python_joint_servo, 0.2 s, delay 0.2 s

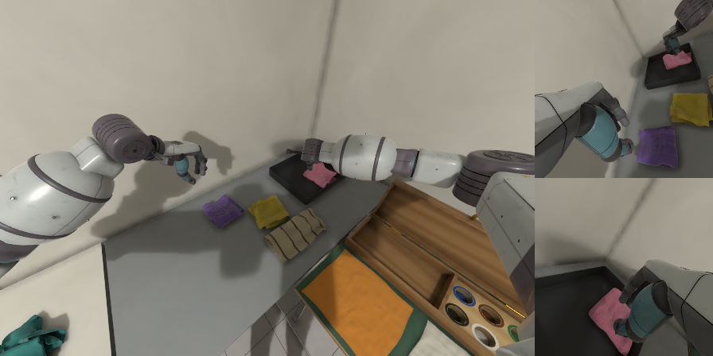R joints 89 50 -92 94 25 -75 96, 832 -367 956, 21 -15 -97, 77 -58 26, 31, tips 21 32 153, 30 84 154, 5 84 154. L joints 64 49 -42 121 55 -76 25, 659 148 1106, 8 -4 -100, -86 50 -9, 24, tips 21 -36 153, 30 -81 155, 6 -81 154. Torso joints 531. Base. Head -10 42. Camera 158 -14 1514, 73 -13 -67, -17 -98 0
right.servo_j([1.552, 0.881, -1.599, 1.632, 0.433, -1.308, 1.670])
right.gripper.move(0.031)
right.move_thumb(0.021, 0.032, 0.153)
right.move_index(0.030, 0.084, 0.154)
right.move_middle(0.005, 0.084, 0.154)
left.servo_j([1.112, 0.850, -0.732, 2.105, 0.961, -1.331, 0.431])
left.gripper.move(0.024)
left.move_thumb(0.021, -0.036, 0.153)
left.move_index(0.030, -0.081, 0.155)
left.move_middle(0.006, -0.081, 0.154)
torso.move(0.531)
base.move(0.000, 0.000, 0.000)
head.move(-0.175, 0.734)

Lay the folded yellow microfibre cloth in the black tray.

right.servo_j([1.569, 0.937, -1.601, 1.697, 0.482, -1.162, 1.491])
right.gripper.move(0.050)
right.move_thumb(0.021, 0.023, 0.153)
right.move_index(0.030, 0.092, 0.154)
right.move_middle(0.005, 0.093, 0.154)
left.move_thumb(0.022, -0.035, 0.153)
left.move_index(0.030, -0.080, 0.155)
left.move_middle(0.006, -0.080, 0.154)
head.move(-0.176, 0.735)
